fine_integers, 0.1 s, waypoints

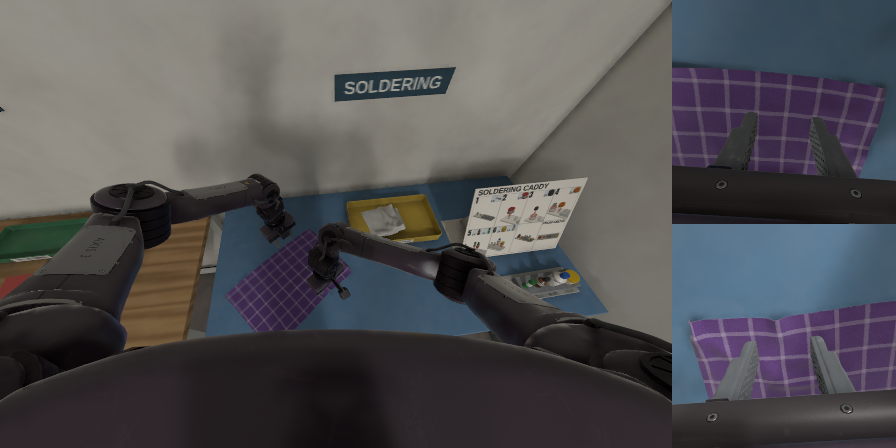R 360 32 94, 1 -1 -100, -69 72 -1, 46. L 531 200 95, 0 0 -100, 70 -72 0, 46. Base. Head 0 57. Camera 127 1 844, 54 0 -84, 0 -100 0
36006,3169,9383,-11750,29094,-138,4618,53143,19974,9511,29071,11833,-12,4638,0,0,0,12,9996

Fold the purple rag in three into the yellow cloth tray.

36096,3359,6814,-11859,29062,-126,4618,53380,20054,6999,29124,11772,-88,4727,-4,-5,-4,44,9987
